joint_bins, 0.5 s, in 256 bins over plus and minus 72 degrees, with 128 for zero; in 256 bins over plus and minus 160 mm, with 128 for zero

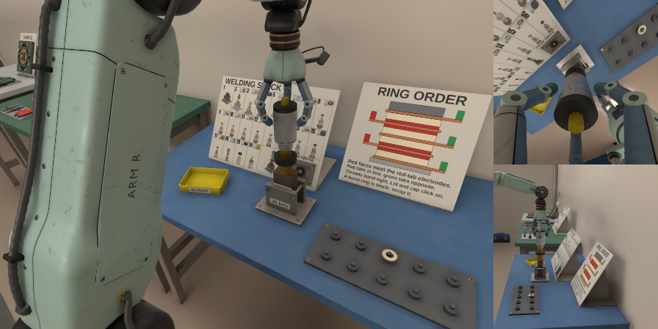R joints -6 12 82 -2 75 165, 483 51 282, 0 -1 -100, -93 -37 1, 63, tips 0 -39 147, 34 20 146, -34 20 146. Torso joints 161. Base. Camera -42 -220 559, 66 50 -57, 55 -83 -8

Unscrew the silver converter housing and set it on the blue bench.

128 128 128 128 128 124 95 128 133 128 125 127 128 132 126 128 128 128 128 128
